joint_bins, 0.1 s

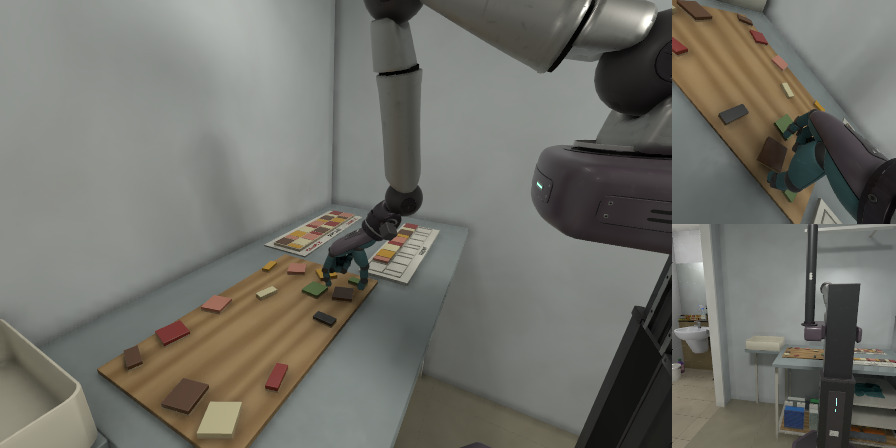R joints -7 71 -15 114 -31 -47 17, 472 6 846, 0 0 -100, 95 33 0, 39, tips 15 9 124, 15 84 125, 6 43 74, -10 40 66, -21 39 59. Torso joints 862. Base. Camera 211 548 1212, 44 -83 -35, -88 -48 2

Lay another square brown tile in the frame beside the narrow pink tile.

128 128 128 128 128 129 128 104 128 128 128 128 128 128 128 128 128 128 128 128 128 128 128 128 128 128 128
